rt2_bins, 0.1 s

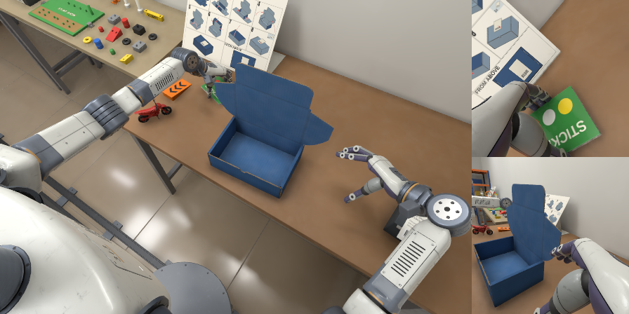R 569 -289 952, -16 64 -75, 76 56 33, 96, tips 15 -12 123, 21 104 125, 4 106 125, -12 107 122, -28 104 102. L 768 261 793, 1 0 -100, -95 32 -1, 85, tips 15 3 125, 21 -96 126, 4 -97 125, -13 -96 122, -27 -100 105. Base. Camera 177 -250 1588, 40 31 -86, 55 -83 -5

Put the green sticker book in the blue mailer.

0 128 128 128 128 128 128 0 128 128 128 128 128 128 128 128 128 128 128 128 128 128 128 128 128 135 128 128 128 69 128 128 128 128 128 128 128 128 128 128 128 128 127 127 127 128 128 128
